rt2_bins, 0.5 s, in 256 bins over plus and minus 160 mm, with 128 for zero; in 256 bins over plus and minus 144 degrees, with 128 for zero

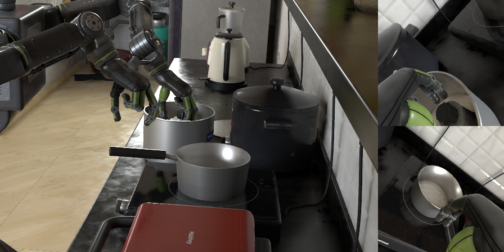R 398 -325 218, 0 0 -100, 98 -18 0, 56, tips 15 11 124, 24 83 126, 7 82 126, -10 40 66, -22 39 60. L 492 -30 126, 2 0 -100, -94 34 -2, 43, tips 15 -18 125, 24 -76 125, 7 -76 126, -10 -40 66, -22 -39 60. Base. Camera 514 -1697 635, 1 95 -30, 100 0 4

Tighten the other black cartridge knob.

0 128 128 128 128 128 128 105 128 128 128 128 128 128 128 128 128 128 128 128 128 128 128 128 127 126 128 129 128 207 128 118 128 128 138 128 128 139 128 128 128 128 128 128 128 128 128 128
